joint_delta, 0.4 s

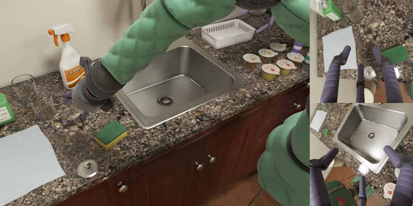R joints 4 4 23 109 48 31 73, 525 -96 1178, 38 63 -68, 86 -52 -1, 102. L joints 46 6 27 94 65 7 81, 495 597 1090, 61 23 -76, 30 -95 -5, 56. Torso joints 337. Camera -113 714 1615, 64 -40 -66, -53 -85 0

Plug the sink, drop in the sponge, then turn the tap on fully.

L479586413587577302536487
